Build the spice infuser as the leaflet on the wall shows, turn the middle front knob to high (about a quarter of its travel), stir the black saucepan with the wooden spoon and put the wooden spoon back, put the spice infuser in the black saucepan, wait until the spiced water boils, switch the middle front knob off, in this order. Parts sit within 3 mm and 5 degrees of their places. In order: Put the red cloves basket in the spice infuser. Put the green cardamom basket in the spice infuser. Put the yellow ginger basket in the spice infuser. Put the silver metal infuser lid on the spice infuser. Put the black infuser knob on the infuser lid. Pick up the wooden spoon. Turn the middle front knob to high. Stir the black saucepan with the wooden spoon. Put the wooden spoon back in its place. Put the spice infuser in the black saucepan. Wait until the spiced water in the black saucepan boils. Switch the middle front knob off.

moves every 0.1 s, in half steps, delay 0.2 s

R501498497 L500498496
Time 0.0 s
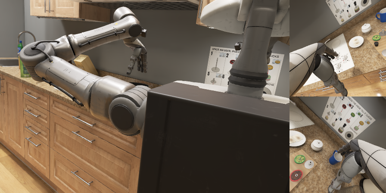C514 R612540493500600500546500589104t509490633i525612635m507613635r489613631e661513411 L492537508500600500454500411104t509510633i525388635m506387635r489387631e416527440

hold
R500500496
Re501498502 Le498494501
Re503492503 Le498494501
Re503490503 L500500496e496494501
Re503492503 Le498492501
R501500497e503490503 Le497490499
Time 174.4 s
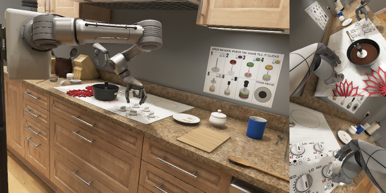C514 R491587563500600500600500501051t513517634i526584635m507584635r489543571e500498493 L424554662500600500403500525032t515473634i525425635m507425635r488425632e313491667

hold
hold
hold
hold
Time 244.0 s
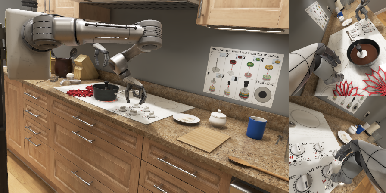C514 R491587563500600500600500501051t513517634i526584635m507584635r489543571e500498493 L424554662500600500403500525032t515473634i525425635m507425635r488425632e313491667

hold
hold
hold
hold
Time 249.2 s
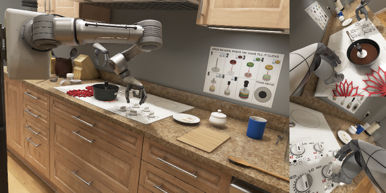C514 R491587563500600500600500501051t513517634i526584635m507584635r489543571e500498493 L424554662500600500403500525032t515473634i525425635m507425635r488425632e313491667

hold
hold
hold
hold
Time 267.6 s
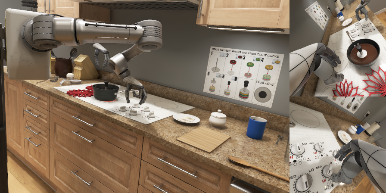C514 R491587563500600500600500501051t513517634i526584635m507584635r489543571e500498493 L424554662500600500403500525032t515473634i525425635m507425635r488425632e313491667

hold
hold
hold
hold
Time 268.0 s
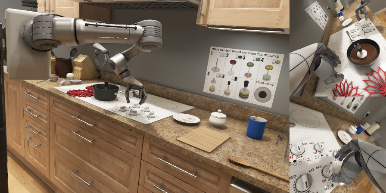C514 R491587563500600500600500501051t513517634i526584635m507584635r489543571e500498493 L424554662500600500403500525032t515473634i525425635m507425635r488425632e313491667

hold
hold
hold
hold
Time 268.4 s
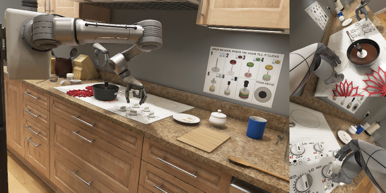C514 R491587563500600500600500501051t513517634i526584635m507584635r489543571e500498493 L424554662500600500403500525032t515473634i525425635m507425635r488425632e313491667

hold
hold
hold
hold
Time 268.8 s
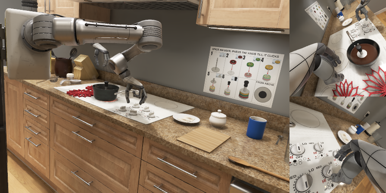C514 R491587563500600500600500501051t513517634i526584635m507584635r489543571e500498493 L424554662500600500403500525032t515473634i525425635m507425635r488425632e313491667

hold
hold
hold
hold
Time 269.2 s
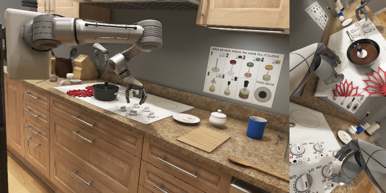C514 R491587563500600500600500501051t513517634i526584635m507584635r489543571e500498493 L424554662500600500403500525032t515473634i525425635m507425635r488425632e313491667

hold
hold
hold
hold
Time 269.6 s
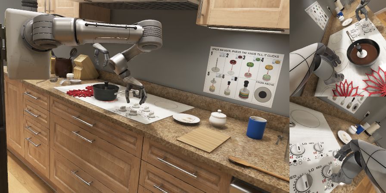C514 R491587563500600500600500501051t513517634i526584635m507584635r489543571e500498493 L424554662500600500403500525032t515473634i525425635m507425635r488425632e313491667

hold
hold
hold
hold
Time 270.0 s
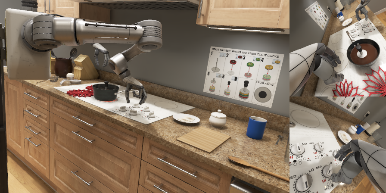C514 R491587563500600500600500501051t513517634i526584635m507584635r489543571e500498493 L424554662500600500403500525032t515473634i525425635m507425635r488425632e313491667

hold
hold
hold
hold
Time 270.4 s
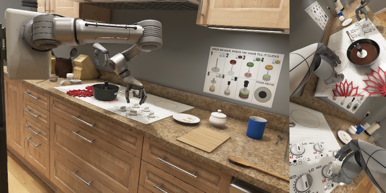C514 R491587563500600500600500501051t513517634i526584635m507584635r489543571e500498493 L424554662500600500403500525032t515473634i525425635m507425635r488425632e313491667

hold
hold
hold
hold
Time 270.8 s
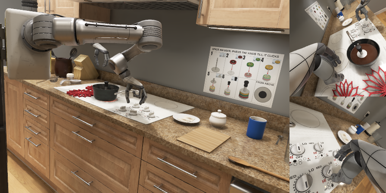C514 R491587563500600500600500501051t513517634i526584635m507584635r489543571e500498493 L424554662500600500403500525032t515473634i525425635m507425635r488425632e313491667

hold
hold
hold
hold
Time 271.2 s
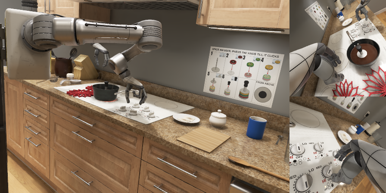C514 R491587563500600500600500501051t513517634i526584635m507584635r489543571e500498493 L424554662500600500403500525032t515473634i525425635m507425635r488425632e313491667

hold
hold
hold
hold
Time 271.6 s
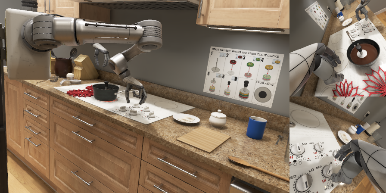C514 R491587563500600500600500501051t513517634i526584635m507584635r489543571e500498493 L424554662500600500403500525032t515473634i525425635m507425635r488425632e313491667

hold
hold
hold
hold
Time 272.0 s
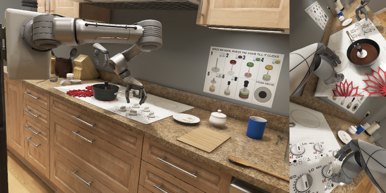C514 R491587563500600500600500501051t513517634i526584635m507584635r489543571e500498493 L424554662500600500403500525032t515473634i525425635m507425635r488425632e313491667

hold
hold
hold
hold
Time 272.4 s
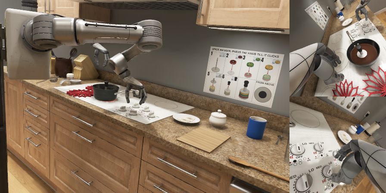C514 R491587563500600500600500501051t513517634i526584635m507584635r489543571e500498493 L424554662500600500403500525032t515473634i525425635m507425635r488425632e313491667

hold
hold
hold
hold
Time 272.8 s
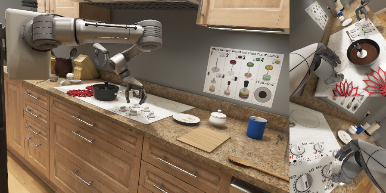C514 R491587563500600500600500501051t513517634i526584635m507584635r489543571e500498493 L424554662500600500403500525032t515473634i525425635m507425635r488425632e313491667

hold
hold
hold
hold
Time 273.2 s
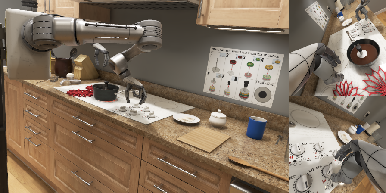C514 R491587563500600500600500501051t513517634i526584635m507584635r489543571e500498493 L424554662500600500403500525032t515473634i525425635m507425635r488425632e313491667

hold
hold
hold
hold
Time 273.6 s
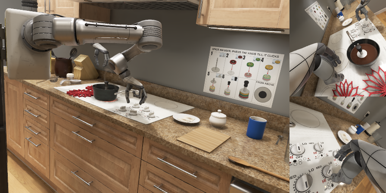C514 R491587563500600500600500501051t513517634i526584635m507584635r489543571e500498493 L424554662500600500403500525032t515473634i525425635m507425635r488425632e313491667

hold
hold
hold
hold
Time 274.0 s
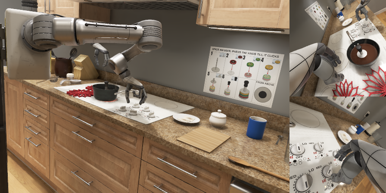C514 R491587563500600500600500501051t513517634i526584635m507584635r489543571e500498493 L424554662500600500403500525032t515473634i525425635m507425635r488425632e313491667

hold
hold
hold
hold
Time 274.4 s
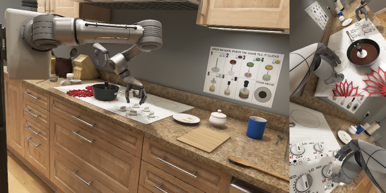C514 R491587563500600500600500501051t513517634i526584635m507584635r489543571e500498493 L424554662500600500403500525032t515473634i525425635m507425635r488425632e313491667

hold
hold
hold
hold
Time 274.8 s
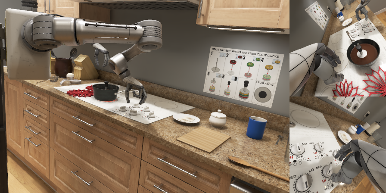C514 R491587563500600500600500501051t513517634i526584635m507584635r489543571e500498493 L424554662500600500403500525032t515473634i525425635m507425635r488425632e313491667

hold
hold
hold
hold
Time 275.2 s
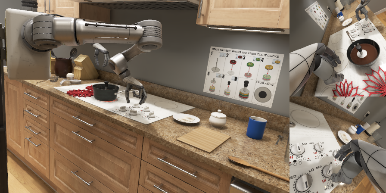C514 R491587563500600500600500501051t513517634i526584635m507584635r489543571e500498493 L424554662500600500403500525032t515473634i525425635m507425635r488425632e313491667

hold
hold
hold
hold
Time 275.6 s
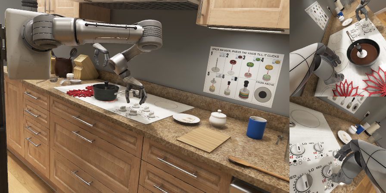C514 R491587563500600500600500501051t513517634i526584635m507584635r489543571e500498493 L424554662500600500403500525032t515473634i525425635m507425635r488425632e313491667

hold
hold
hold
hold
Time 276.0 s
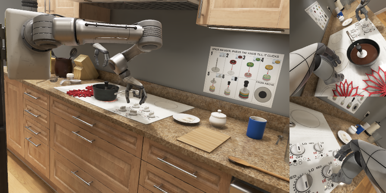C514 R491587563500600500600500501051t513517634i526584635m507584635r489543571e500498493 L424554662500600500403500525032t515473634i525425635m507425635r488425632e313491667

hold
hold
hold
hold
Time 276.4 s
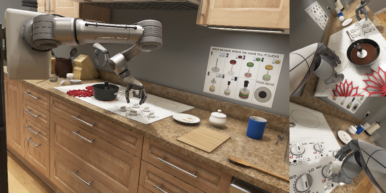C514 R491587563500600500600500501051t513517634i526584635m507584635r489543571e500498493 L424554662500600500403500525032t515473634i525425635m507425635r488425632e313491667

hold
hold
hold
hold
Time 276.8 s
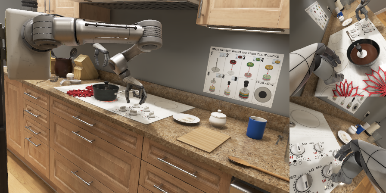C514 R491587563500600500600500501051t513517634i526584635m507584635r489543571e500498493 L424554662500600500403500525032t515473634i525425635m507425635r488425632e313491667

hold
hold
hold
hold
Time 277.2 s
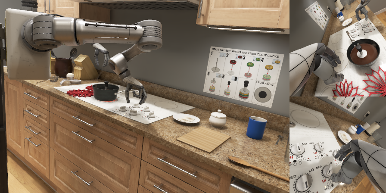C514 R491587563500600500600500501051t513517634i526584635m507584635r489543571e500498493 L424554662500600500403500525032t515473634i525425635m507425635r488425632e313491667

hold
hold
hold
hold
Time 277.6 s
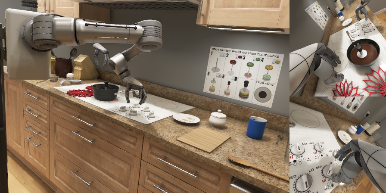C514 R491587563500600500600500501051t513517634i526584635m507584635r489543571e500498493 L424554662500600500403500525032t515473634i525425635m507425635r488425632e313491667

hold
hold
hold
hold
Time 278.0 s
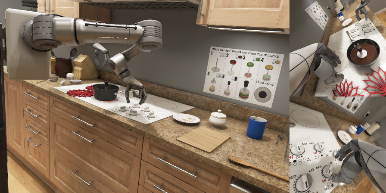C514 R491587563500600500600500501051t513517634i526584635m507584635r489543571e500498493 L424554662500600500403500525032t515473634i525425635m507425635r488425632e313491667

hold
hold
hold
hold
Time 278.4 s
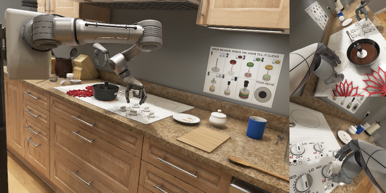C514 R491587563500600500600500501051t513517634i526584635m507584635r489543571e500498493 L424554662500600500403500525032t515473634i525425635m507425635r488425632e313491667

hold
hold
hold
hold
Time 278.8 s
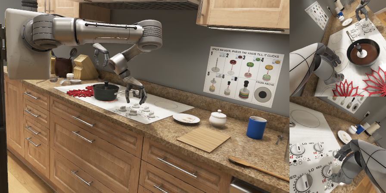C514 R491587563500600500600500501051t513517634i526584635m507584635r489543571e500498493 L424554662500600500403500525032t515473634i525425635m507425635r488425632e313491667

hold
hold
hold
hold
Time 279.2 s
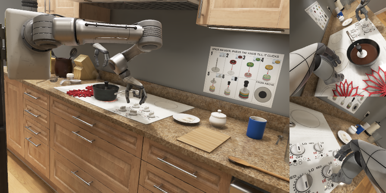C514 R491587563500600500600500501051t513517634i526584635m507584635r489543571e500498493 L424554662500600500403500525032t515473634i525425635m507425635r488425632e313491667

hold
hold
hold
hold
